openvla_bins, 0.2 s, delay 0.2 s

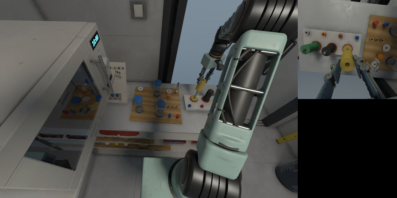R 339 -115 766, 0 61 79, -95 25 -19, 37. Base. Camera 760, 0 -61 -79

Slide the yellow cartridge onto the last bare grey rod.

128 131 132 128 128 128 63 128 128 128
